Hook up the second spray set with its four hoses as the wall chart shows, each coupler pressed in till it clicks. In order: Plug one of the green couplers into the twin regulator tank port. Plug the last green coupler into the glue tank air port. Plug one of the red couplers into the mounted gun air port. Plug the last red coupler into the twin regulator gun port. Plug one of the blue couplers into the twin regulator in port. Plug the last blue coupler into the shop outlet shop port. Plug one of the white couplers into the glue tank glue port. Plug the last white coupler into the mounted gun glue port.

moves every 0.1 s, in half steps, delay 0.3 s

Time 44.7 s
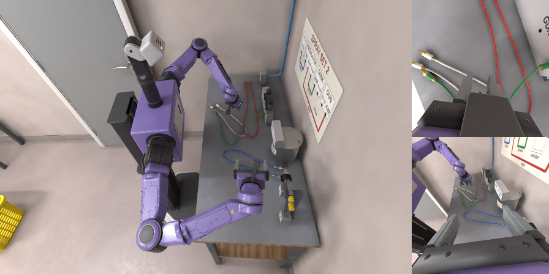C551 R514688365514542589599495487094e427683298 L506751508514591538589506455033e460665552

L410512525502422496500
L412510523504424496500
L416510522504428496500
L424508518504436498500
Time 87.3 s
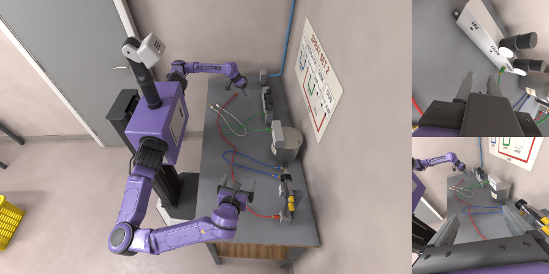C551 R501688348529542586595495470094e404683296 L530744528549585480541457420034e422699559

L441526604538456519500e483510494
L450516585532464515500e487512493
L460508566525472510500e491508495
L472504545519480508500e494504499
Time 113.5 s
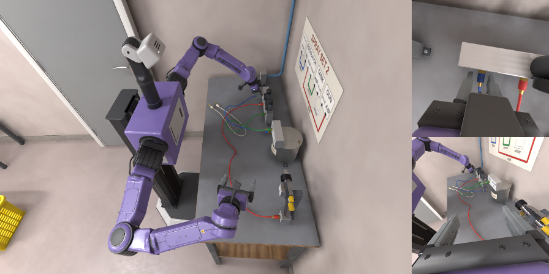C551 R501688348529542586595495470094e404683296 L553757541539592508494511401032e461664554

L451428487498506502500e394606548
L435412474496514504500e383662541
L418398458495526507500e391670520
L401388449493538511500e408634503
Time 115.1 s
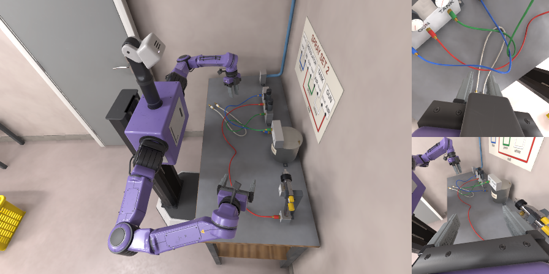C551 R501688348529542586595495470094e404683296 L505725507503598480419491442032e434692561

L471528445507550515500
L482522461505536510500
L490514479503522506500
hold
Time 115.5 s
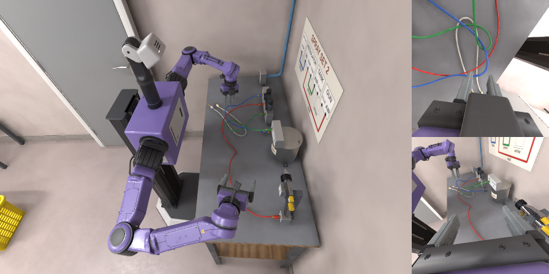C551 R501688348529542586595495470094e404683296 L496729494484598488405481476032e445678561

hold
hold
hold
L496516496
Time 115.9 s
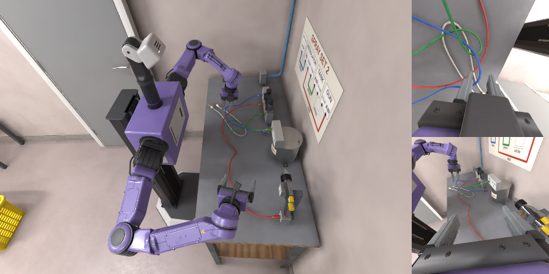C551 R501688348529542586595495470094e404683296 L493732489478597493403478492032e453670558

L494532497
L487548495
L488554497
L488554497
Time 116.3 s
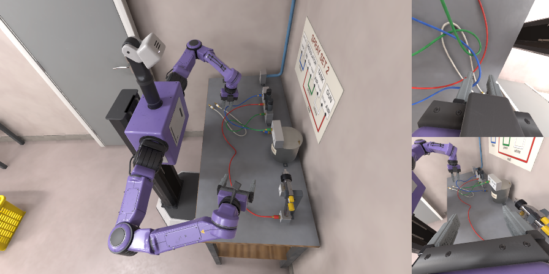C551 R501688348529542586595495470094e404683296 L493733489478597493403477492032e453670558

L490548497
L492534497
hold
hold
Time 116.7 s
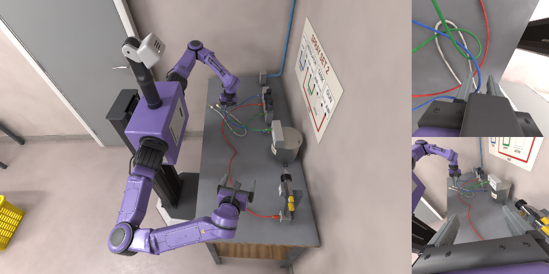C551 R501688348529542586595495470094e404683296 L491742488478597493403477492032e454671558

hold
hold
L500500500500500500468
hold
hold
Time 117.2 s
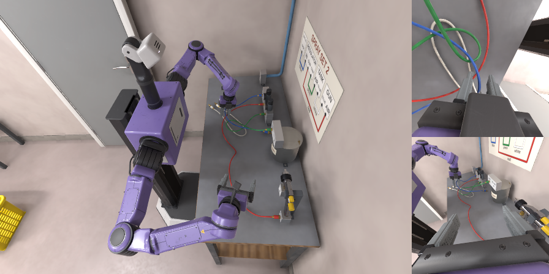C551 R501688348529542586595495470094e404683296 L490745488478597493403477492032e455671558

hold
hold
hold
hold
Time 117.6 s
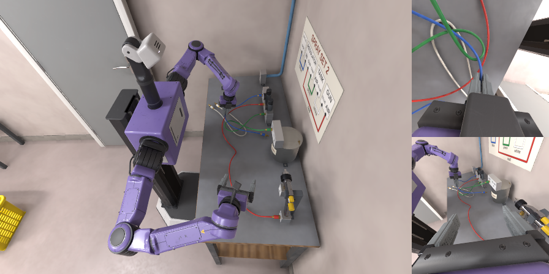C551 R501688348529542586595495470094e404683296 L490745488478597493403477492007e455671558

hold
L495504513494506497500
L488508525487514495500
L478514544477526492500
L467518559469538491500
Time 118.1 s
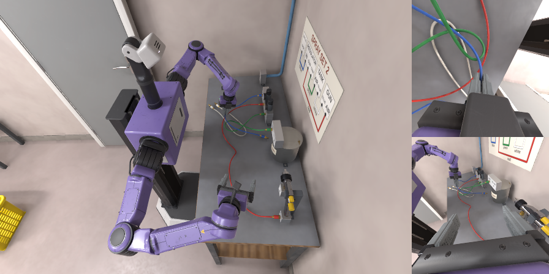C551 R501688347529542586595495470094e404683296 L490745488478597493403478492007e454672558

L459522572463548491500
L454526583459556492500e334638469
L455526595459556494500e359606457
L457524602462552498500e388572458
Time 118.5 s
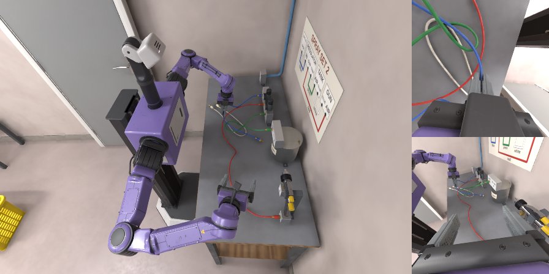C551 R501688348529542586595495470094e404683296 L486747496481596481402483512006e433691561

L466518612468542499500
L475514617476532500500
L489506620484520500500
L499502621492510499500e484498498
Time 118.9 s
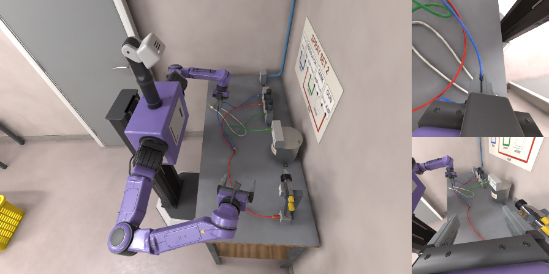C551 R501688347529542586595495470094e404683296 L480750511476591467410492542006e413706555

L505498622498502498500
L510498624500496496500
L512498623502494496500
L514496623502494496500
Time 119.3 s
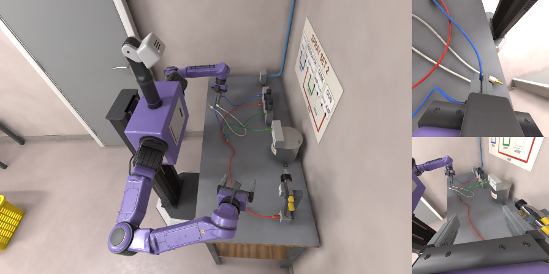C551 R501688348529542586595495470094e404683296 L478751528474589462413496550006e409706554

L514496623504494496500
L514494623504494496500
L513494621504494496500
L513494619502494496500
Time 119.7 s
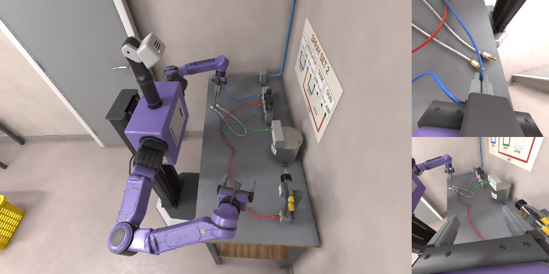C551 R501688348529542586595495470094e404683296 L480751550477589461412498547006e410704555

L512496603502494496500
L510496585
L507496554
L505496530
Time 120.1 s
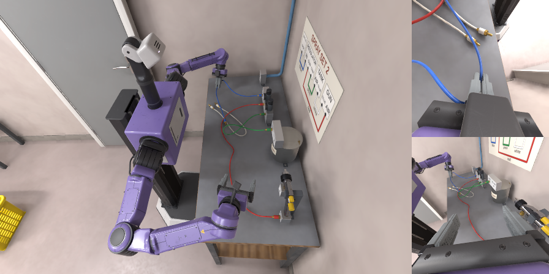C551 R501688348529542586595495470094e404683296 L482751568481590461410500544006e415702557

hold
hold
hold
hold
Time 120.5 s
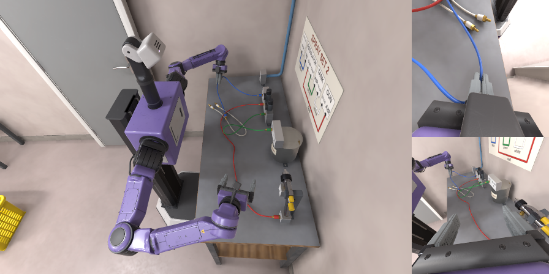C551 R501688348529542586595495470094e404683296 L483750575482590461410500543006e418701558

L515484505504508498500
L531468509508518495500
L556440515513532493500e546452520
L578418521517546490500e566438522
L599398525521558486500e584428520
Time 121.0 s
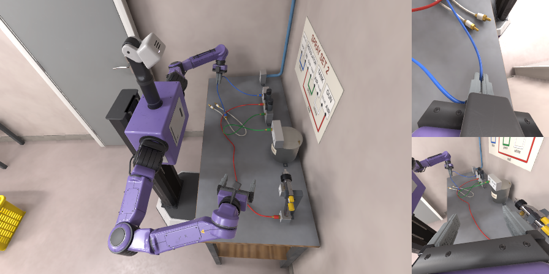C551 R501688348529542586595495470094e404683296 L484749575482591462411500545006e420700558

L613386528522564482500
L623378527522564476500
L629382526524556474500
L630404518527528467500
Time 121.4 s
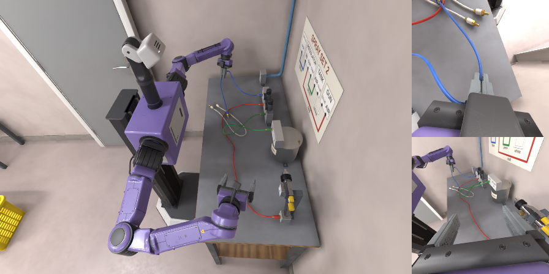C551 R501688348529542586595495470094e404683296 L496737579479595476425500566006e431689561

L626434512529496465500
L601472505527464465500
L572502499523442472500
L540522498518430480500
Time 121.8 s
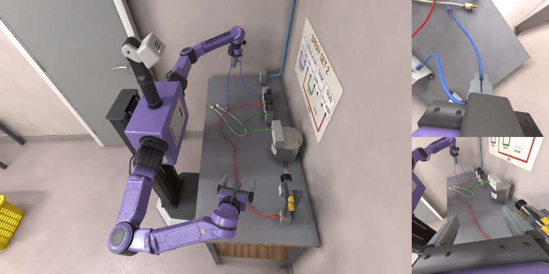C551 R501688348529542586595495470094e404683296 L514721582486599491444500583006e442680561

L516530499513424487500
L498532498507422491500
L486532497504420496500
L476532498500420498500
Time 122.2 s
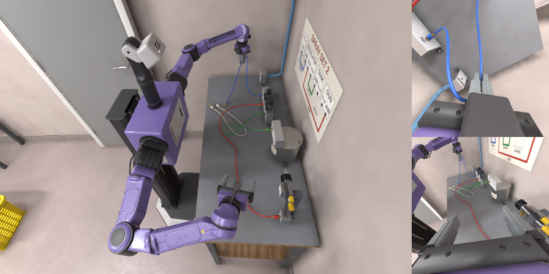C551 R501688348529542586595495470094e404683296 L527719583503600505423499563006e445678561

L470532499498420500500
L466532499494422501500
L464532499494422501500
L460532500492422501500
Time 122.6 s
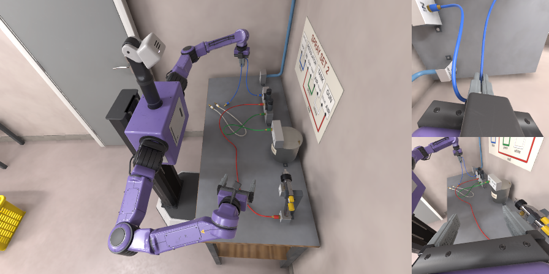C551 R501688348529542586595495470094e404683296 L525724582503600509403500525006e442681561

L458532500492422499500
L458532500492422497500
L458532498492422497500
L458532498492422497500
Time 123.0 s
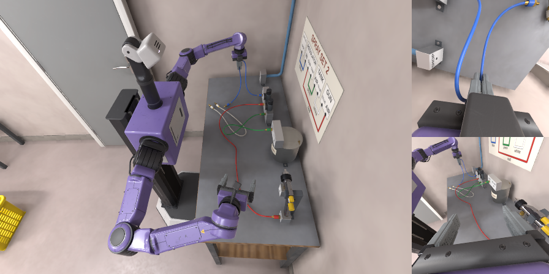C551 R501688348529542586595495470094e404683296 L521728582500600506401500487006e439683562

L458532498492420497500
L458534498493420495500
L457536496495420494500
L455538492498422496500
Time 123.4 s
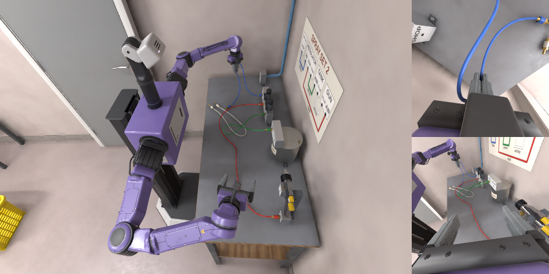C551 R501688348529542586595495470094e404683296 L513734582500600501418501442006e431689561

L455540490498422498500
L452542484498422502500e451524489
L452546480500422504500
L449550475501422508500
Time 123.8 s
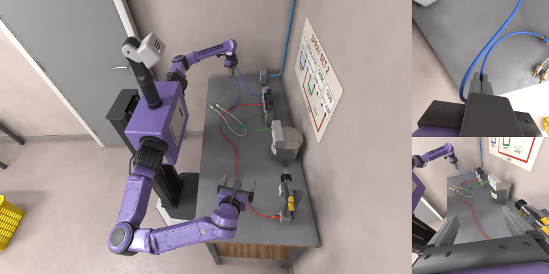C551 R501688348529542586595495470094e404683296 L507739582503600499446501416006e425693561

L447556467501422510500
L444562455498422516500
L443566445496426522500e478492498
L444566441492432525500
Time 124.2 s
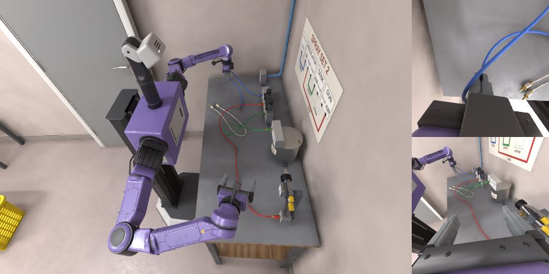C551 R501688348529542586595495470094e404683296 L499746579501600500486500401006e417696559

L450560442492440525500
L459550452492452521500
L470536463494464517500
L480522478495478511500
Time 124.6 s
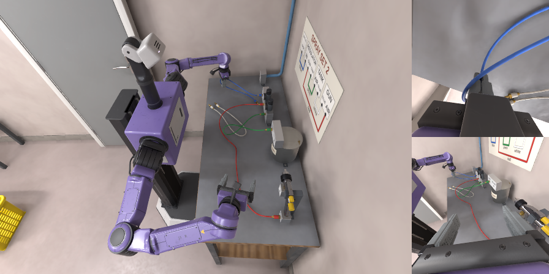C551 R501688348529542586595495470094e404683296 L490758570490599497531500405006e413694559

hold
hold
L498502500
hold
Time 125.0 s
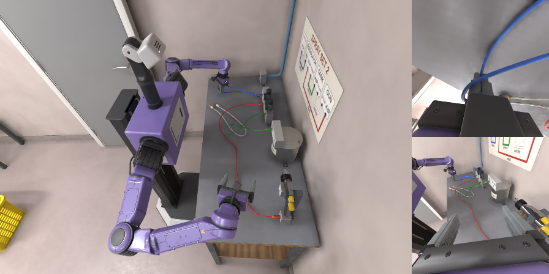C551 R502688347529542586595496470094e404683296 L485763564482598491548501412006e413693559

hold
L498500502
hold
L498500498500496500500
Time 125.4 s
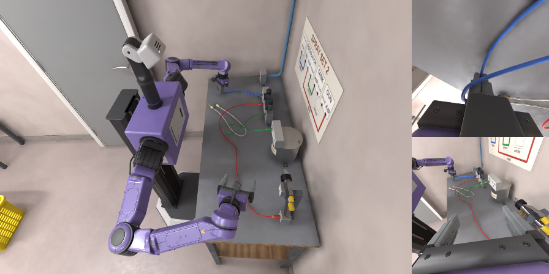C551 R502688347529542586595496470094e404683296 L485764563482598490549501413006e413693559

L495500490498486500500
L492502479498476500500
L487504467498464498500e477506492
L486504461498458498500e473508490
L487504465498460500500
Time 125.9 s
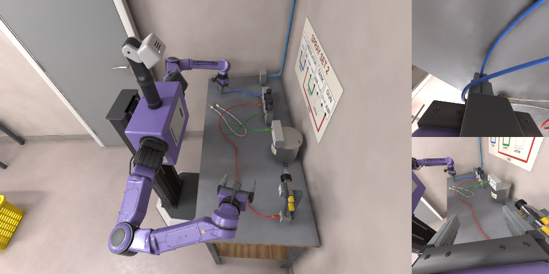C551 R502688348529542586595496470094e404683296 L485764562482598490552501415006e413693559

L490504475498468500500
L491502487
hold
hold
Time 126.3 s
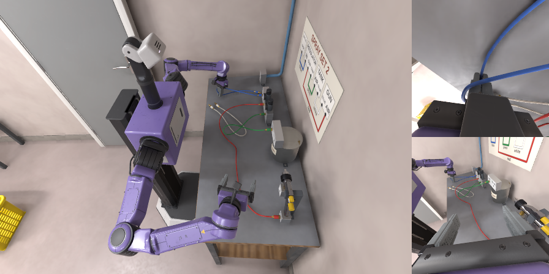C551 R502688347529542586595496470094e404683296 L484764556485598486568500427006e410693558

hold
hold
L494502503500498500524
hold
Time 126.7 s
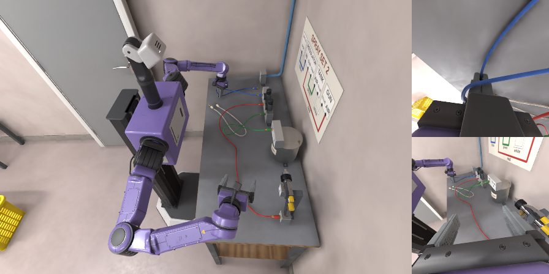C551 R502688347529542586595496470094e403683296 L483765555485598485572500431006e409693558

hold
L488500505500498498500
hold
L490486505
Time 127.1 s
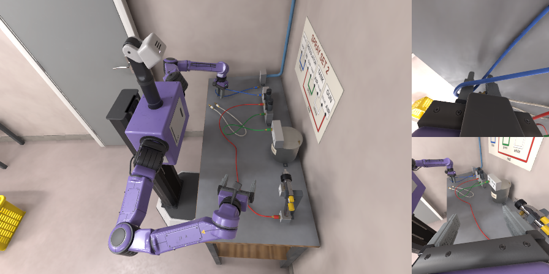C551 R502688347529542586595496470094e403683296 L484765555485598485572500431028e410693558

L490470505
L493446507504500496500
L497424510507506491500e477494494
L505414516516516482500e467504489
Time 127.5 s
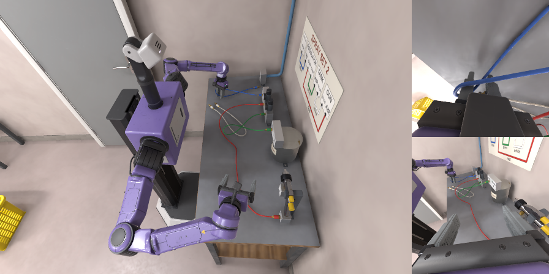C551 R502688347529542586595496470094e403683296 L484764555485598485572500431028e409693558

L516414521523524472500
L520424520527528465500
L522434520527528465500
L516448519523522470500
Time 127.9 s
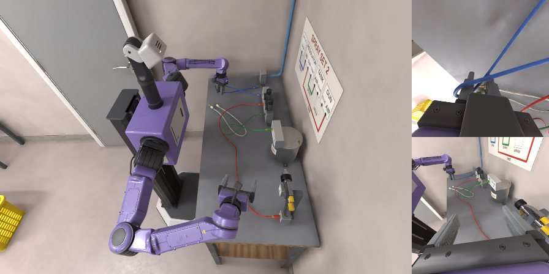C551 R502689347529542586595496470094e404683296 L485755555488599489569500428028e407692558

L511460515518516474500
L505472512510510483500
L499482510507504489500
hold
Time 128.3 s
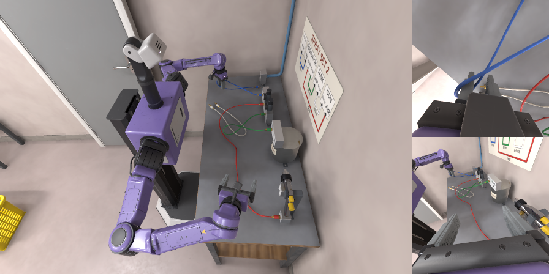C551 R502688347529542586595496470094e404683296 L489745557504600503556500417028e402695555

hold
hold
L493492495503504494500
L496490480505512489500
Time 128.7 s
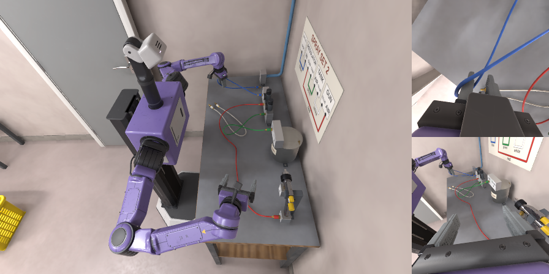C551 R502688348529542586595496470094e404683296 L491742558511599507552500414028e401697554

L502486460508522483500
L507482441510532477500e471536473
L519476426511542471500e475542470
L531468419511548469500e483544473
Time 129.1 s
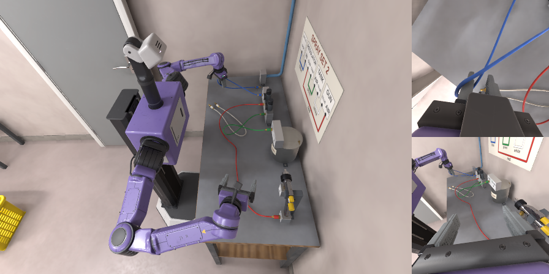C551 R502688348529542586595496470094e404683296 L491742556514599508549500413029e399698553

L552454431509550471500e509532491
R500500500 L570440451506544475500e537518511
L579430483502534482500
R500500500 L579430505501524488500
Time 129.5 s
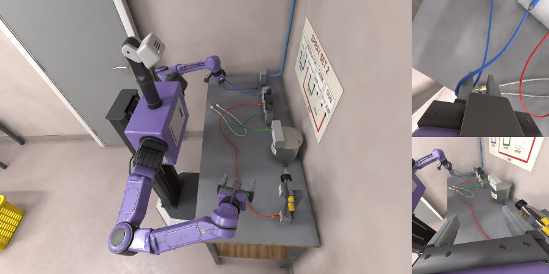C551 R501688348529542586595495470094e404683296 L494738545530595509528500404030e396704549

L564440516501514492500
R500500500 L548452518500508496500
L527470512500504498500
L515484507500502498500
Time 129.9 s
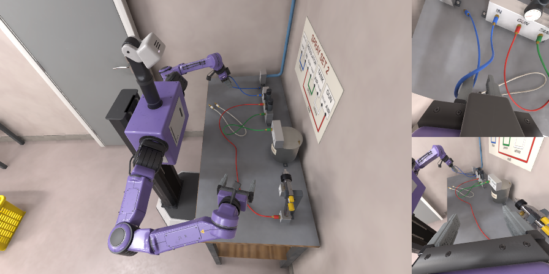C551 R501688348529542586595495470094e403683296 L506728542540592504510500400030e406702554

hold
hold
hold
hold
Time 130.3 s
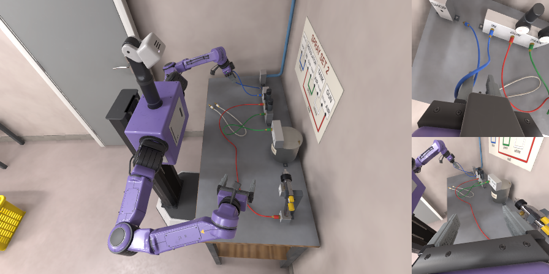C551 R501688348529542586595495470094e403683296 L511723544541591503507500400030e410700556

hold
hold
hold
L482512502499500508487
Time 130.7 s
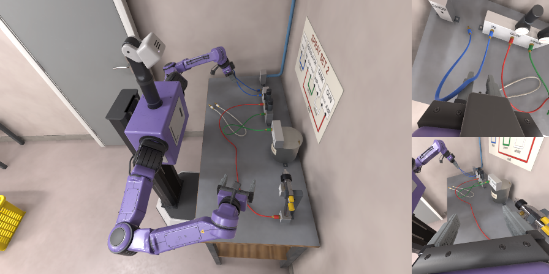C551 R501688348529542586595495470094e403683296 L511723544542591503507500400030e410700556

L462524502500498516500
L436540502499496528500
L420550502497496534500
L410556500496496541500e467484495
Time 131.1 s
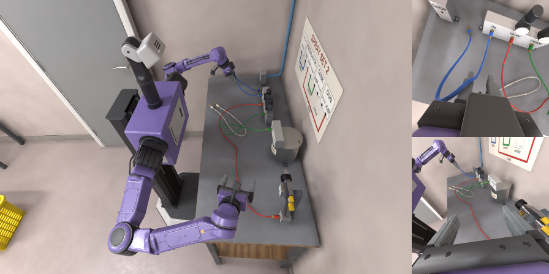C551 R501688348529542586595495470094e403683296 L510723544540591503507500400018e409700556

L407560499496496543500
L409560494496494545500
L411560488494494545500
L416558480494494547500
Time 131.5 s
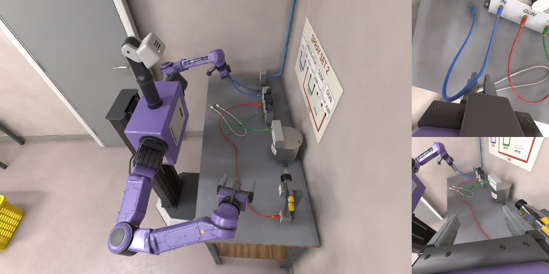C551 R501688348529542586595495470094e403683296 L497731544523597502509500400017e404698555

L421554469494494547500
L431542452494494545500
L444526437494494541500e534462521
L458510422495494533500
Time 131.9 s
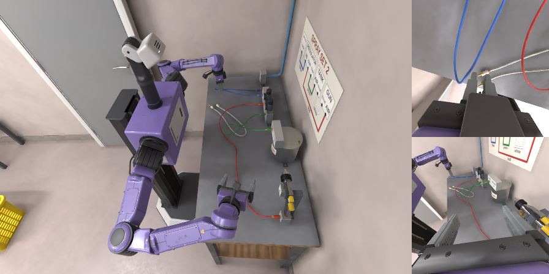C551 R501688348529542586595495470094e403683296 L484741542499600500512500401017e402692556

L470498416496494526500
L481492421496494520500
L486490433498496516500
L492494457497498510500
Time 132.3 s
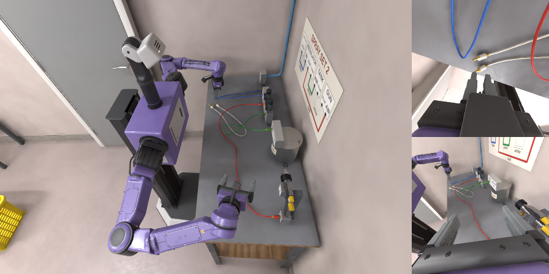C551 R501688348529542586595495470094e403683296 L475745532478598497516500401017e408686559

L496496476
hold
hold
hold
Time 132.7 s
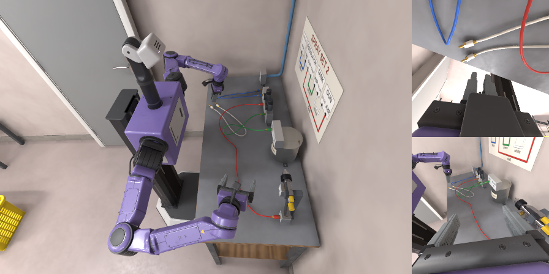C551 R501688348529542586595495470094e403683296 L473744523470595495518501402017e413683561

L500482500500500500517
L504464504500500498500
L528450515501498492500
L557450531503496486500
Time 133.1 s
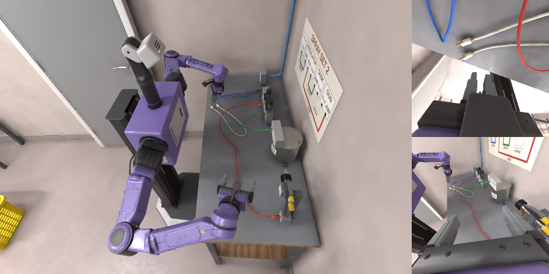C551 R501688348529542586595495470094e403683296 L473743522470595495518500402017e414683561

L597476551506494475500
L627506566507492469500
L646530579509492463500
L653540584508492461500
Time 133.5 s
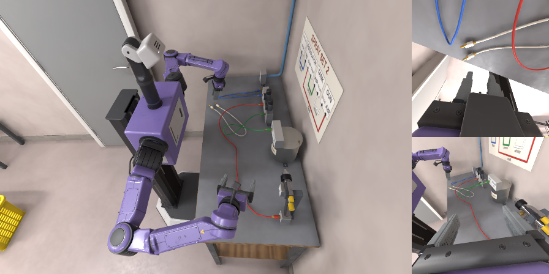C551 R501688347529542586595495470094e403683296 L479736525476597495520500402034e416682561

L655542586510492459500
L657542586510490457500
L657542586512490457500
L657542588514490456500
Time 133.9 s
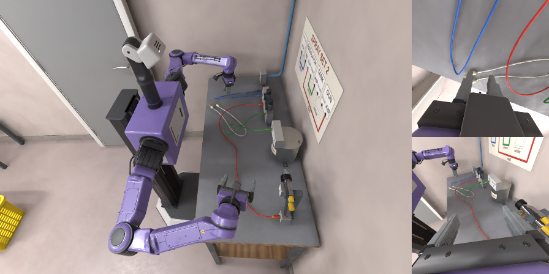C551 R501688348529542586595495470094e403683296 L503741538495600498524500403034e425684562

L657542588514492456500
L653540586514492458500
L642536579514492460500
L627530570513494465500
